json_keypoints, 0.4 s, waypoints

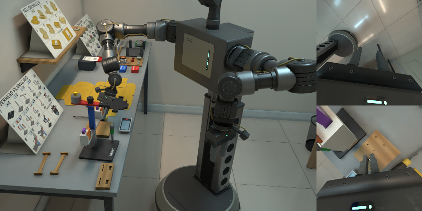R 536 -251 91, 48 15 -87, 30 -95 0, 8. L 419 460 257, 0 0 -100, 100 4 0, 42. Base. Camera 1160 1068 1002, -52 -69 -50, -81 58 4
{"right": {"points": [479.1, -269.2, 194.4, 532.2, -237.6, 90.6, 540.6, -264.2, 90.6]}, "left": {"points": [419.4, 460.5, 377.4, 450.2, 461.4, 257.4, 388.4, 458.9, 257.5]}, "base": [0.0, 0.0, 0.000]}

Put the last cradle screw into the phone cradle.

{"right": {"points": [476.9, -189.8, 344.2, 530.9, -162.2, 240.2, 537.0, -181.6, 240.2]}, "left": {"points": [419.7, 461.2, 377.0, 450.5, 462.1, 257.0, 388.7, 459.6, 257.0]}}
